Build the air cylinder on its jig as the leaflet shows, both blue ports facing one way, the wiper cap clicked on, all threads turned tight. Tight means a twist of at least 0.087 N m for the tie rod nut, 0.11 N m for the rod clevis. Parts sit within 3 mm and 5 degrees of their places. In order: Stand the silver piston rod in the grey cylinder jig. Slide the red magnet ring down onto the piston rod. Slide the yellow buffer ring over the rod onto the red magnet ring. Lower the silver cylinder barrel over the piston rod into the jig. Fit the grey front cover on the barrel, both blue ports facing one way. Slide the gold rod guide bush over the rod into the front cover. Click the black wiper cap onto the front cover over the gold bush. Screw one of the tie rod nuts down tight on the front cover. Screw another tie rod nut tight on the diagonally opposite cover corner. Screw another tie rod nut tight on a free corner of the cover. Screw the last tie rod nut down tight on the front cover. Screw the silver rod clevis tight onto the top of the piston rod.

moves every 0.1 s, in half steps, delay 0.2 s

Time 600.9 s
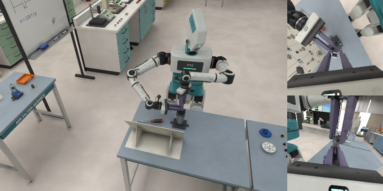C541 R572791541599514496496500400015e471754605 L569781541500600500558500582036e643722546

L500498500500390500500e499478506
L500500500500390500500
L500500500500388500500
L500500500500388500500
L500500500500390500500
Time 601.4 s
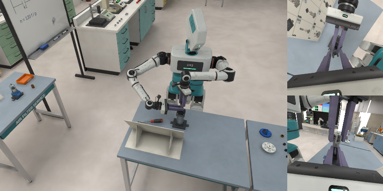C541 R572791541599514496496500400015e471754605 L569781541500600500456500590036e644717547

L500500500500390502500
L500500500500390500500
L500498500500388500500
L500500500500396500463
L500500500500436500500e500482508
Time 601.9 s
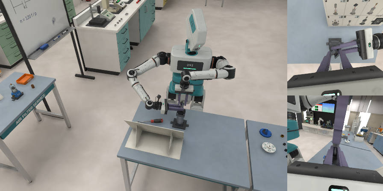C541 R572791541599514496496500400015e471754605 L569781541500600500400500504036e643713549

hold
L500500500500498500500
hold
hold
L500500500500508502500
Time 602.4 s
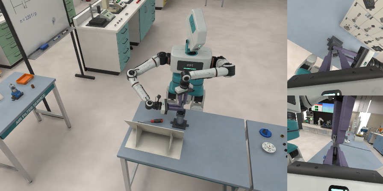C541 R572791541599514496496500400015e471754605 L569781541500600500410500456020e643710550

L500500500500548500500
L498500500500592500500
L498500500500608500500
L500500500500610500500
L500500500500612500500
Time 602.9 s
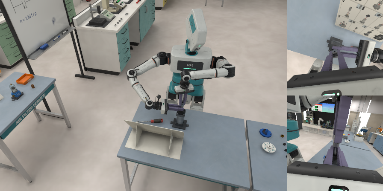C541 R572791541599514496496500400015e471754605 L569781541500600500400500491020e643712549

L500500500500612500500
L500500500500612500500
L498500500500612500500
L498500500500612500500
L498500500500612500500
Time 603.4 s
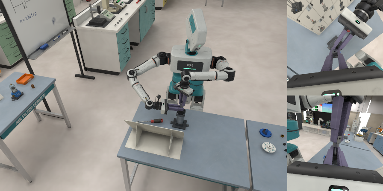C541 R572791541599514496496500400015e471754605 L569781541500600500444500583020e644717547

L500500500500612500500
L500500500500612500500
L500500500500612500500e500506498
L498500500500612500500
L498500500500612500500
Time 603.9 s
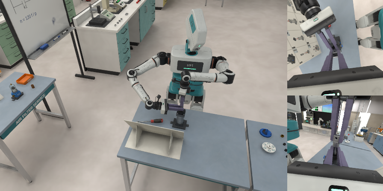C541 R572791541599514496496500400015e471754605 L569781541500600500547500588020e643722546

L500500500500612500500
L500500500500612502500
L500500500500612502500
L498500500498612500500
L498500500498612500500
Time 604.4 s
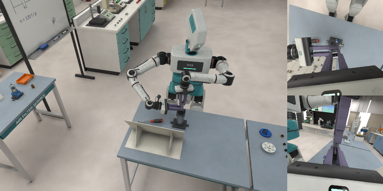C541 R572791541599514496496500400015e471754605 L569781541500600500599500490020e643725545

L500500500500612502500
L500500500500604502517
L498500500500564500500
L498500500500522500500
hold
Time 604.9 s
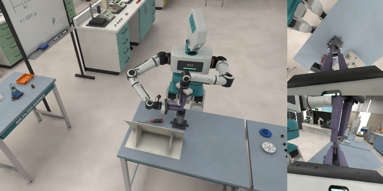C541 R572791541599514496496500400015e471754605 L569781541500600500550500413020e643728545

hold
hold
hold
hold
L502500500500452500500
L502500500500406500500
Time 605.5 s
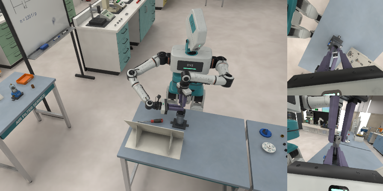C541 R572791541599514496496500400015e471754605 L569781541500600500541500409037e642728545

L500500500500390500500
L500500500500388500500
L500498500500390500500e503484503
L500500500500390500500
L500500502500388502500
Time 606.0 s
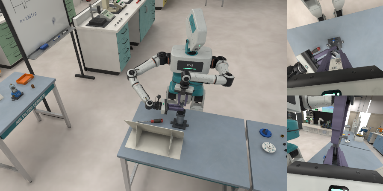C541 R572791541599514496496500400015e471754605 L569781541500600500597500475037e643726545

L500500500500388502500
L502500500502390500500
L500500502502390500500
L500500500500388500500
L500500500500388500500
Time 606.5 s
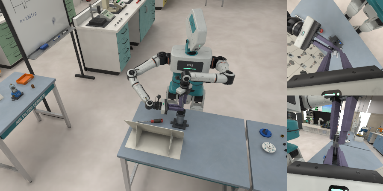C541 R572791541599514496496500400015e471754605 L569781541500600500569500573037e644723546

L500500500500390500500
L500498500500390500500e503482505
L500498500500390502500
L500500500500388500500
L500500500500388500500
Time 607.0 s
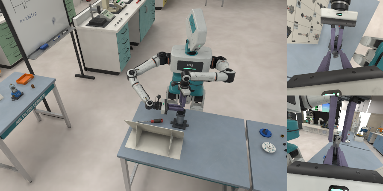C541 R572791541599514496496500400015e471754605 L569781541500600500469500595037e644719547

L500500502500390500500
L500500500500390500500e500478508
L500500500500388500500
L500500500500388500500
L500500500500398502463
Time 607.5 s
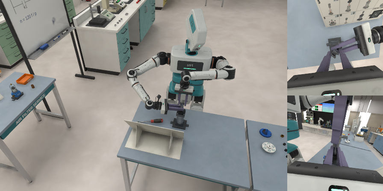C541 R572791541599514496496500400015e471754605 L569781541500600500402500518037e644714548

L500500500500438502500
L500500500500478500500
hold
L500500500500508500500
L500500500500548500500
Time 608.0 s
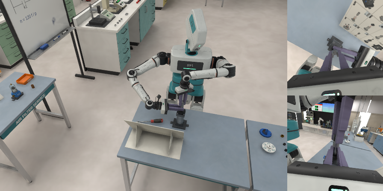C541 R572791541599514496496500400015e471754605 L569781541500600499409500459025e644711550

L500500500500590500500
L500500500500608500500
L500500500500612500500
L500500500500612500500
L500500500498612500500
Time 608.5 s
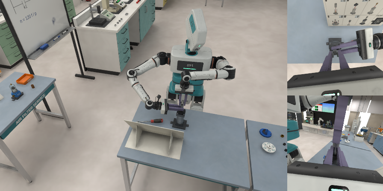C541 R572791541599514496496500400015e471754605 L569781541500600500407500536025e644715548

L500500500498610500500
L500500500500610500500
L500500500500612500500e499508498
L500500500498612500500
L500500500498612500500
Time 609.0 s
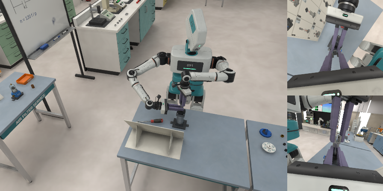C541 R572791541599514496496500400015e471754605 L569781541500600500476500597025e644719547

L500500500500612500500
L498500500500610500500
L500500500500610500500
L500500500500612502500
L500500500500612502500
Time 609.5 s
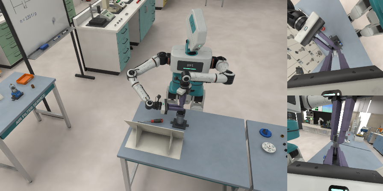C541 R572791541599514496496500400015e471754605 L569781541500600500574500568025e643723546

L500500502500610500500
L500500502500610500500
L500500502500612500500
L500500500500612500500
L500500500500612500500
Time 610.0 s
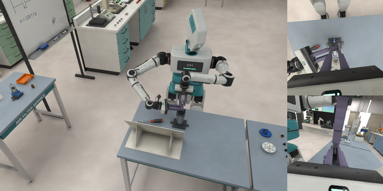C541 R572791541599514496496500400015e471754605 L569781541500600500591499458025e643726545

L500500500500604500512
L500500500500564500500
hold
hold
hold
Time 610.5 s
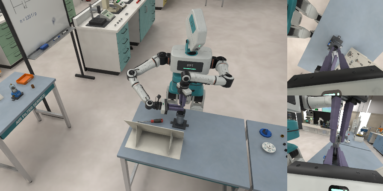C541 R572791541599514496496500400015e471754605 L569781541500600499541499409025e642728545

hold
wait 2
L500500500500456500500
L500500500500412500500e506490501
L500498500500400500500
L500498500501400502500
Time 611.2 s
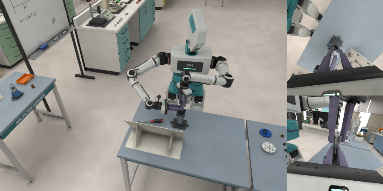C541 R572791541599514496496500400015e471754605 L569782541500600499553499415037e643728545

L500500500501398502500
L500500500500398500500
L500500502500398500500
L500500502500398500500
L500500500502398500500
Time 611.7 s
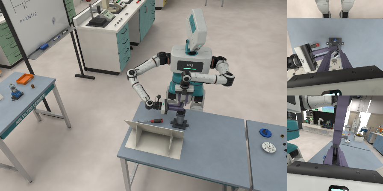C541 R572791541599514496496500400015e471754605 L569781541500600500600500497037e643725545

L500500500502398500500e503486503
L500500500500398500500
L500498500500398500500
L500500500500398500500
L500500500500398502500
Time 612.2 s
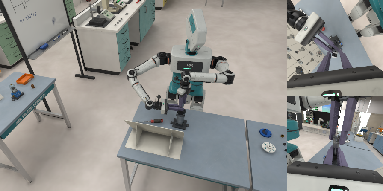C541 R572791541599514496496500400015e471754605 L569781541500600500558500582037e643722546

L500500500500398502500
L500500500500406500463
L500500500500442500500
L500500500500480500500
hold
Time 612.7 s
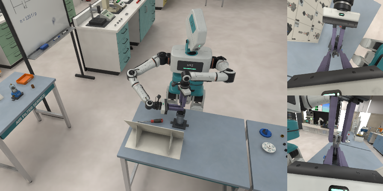C541 R572791541599514496496500400015e471754605 L569781541500600500466500594037e644719547

hold
hold
L500500500500508500500
L500500500500546500500
L500500500500588500500
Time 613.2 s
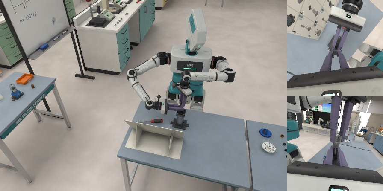C541 R572791541599514496496500400015e471754605 L569781541500600500459500591024e644719547

L500500500500606500500
L500500500500608500500
L500500500500608500500e496504499
L500500500500604500500
L500500500498590500500
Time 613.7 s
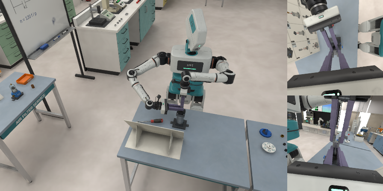C541 R572791541599514496496500400015e471754605 L569781541500600500533500594025e644722546

L500500500498576500500
L500500500500570500500
L500500500500570500500
L500500500498570500500
L500500500498568500500
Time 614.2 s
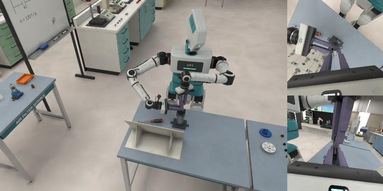C541 R572791541599514496496500400016e471754605 L569781541500600500591500541025e643724546

L500500500500568500500
L500500500500564500512
L500500500498540500500
hold
hold
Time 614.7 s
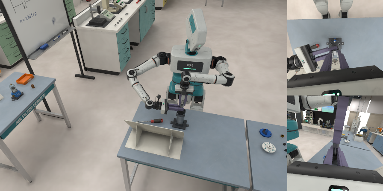C541 R572791541599514496496500400015e471754605 L569781541500600500598500479025e643726545

L500500500
hold
hold
hold
hold
R500500500500500500535
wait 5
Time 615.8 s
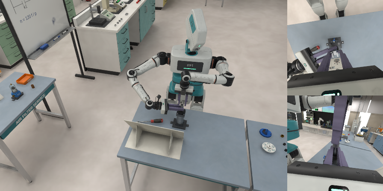C541 R572791541599514496496500400015e471754605 L569781541500600499596500473037e643726545

hold
hold
R487498501 L500486500
R465494502 L500462500
R442488501500500500530 L506448501500500500540
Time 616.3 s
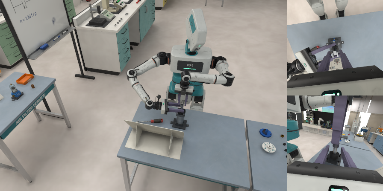C541 R572791541599514497497500400050e471754605 L569781541500600499596500473037e643726545

R432482503 L514446503500500500540e514456509
R432474503 L538454505500500500540e541456507
R438460502 L566472509500500500533e567478501
R448454502 L588484510e586494499
R459456501 L598488510e595496506
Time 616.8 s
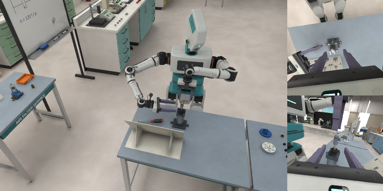C541 R555786542599514496496500400080e467751611 L575768542500600499596500473076e647717547

R473468500 L600488513e598480519
R489486502 L601488515e599484525
L591488513e585498524
L572492508e565506519
L546496504e540506513
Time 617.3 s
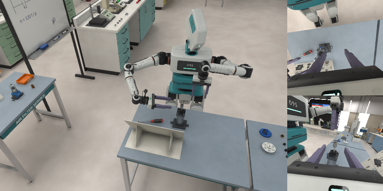C541 R548777542599514496496500400080e465747615 L602765546499600499596500473080e673714550

L520498503
hold
hold
hold
hold
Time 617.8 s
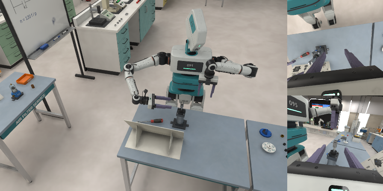C541 R548777542599514497496500400080e465747615 L610764547500600499596500473080e683715554

hold
hold
hold
hold
hold
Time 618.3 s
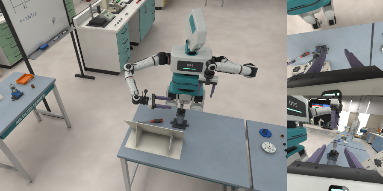C541 R548777542599514497496500400080e465747615 L610764547500600499596500473080e683715553

hold
hold
hold
hold
hold
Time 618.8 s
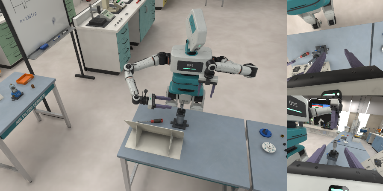C541 R548778542599514497496500400080e465747615 L610764547500600499596500473080e683715553

done
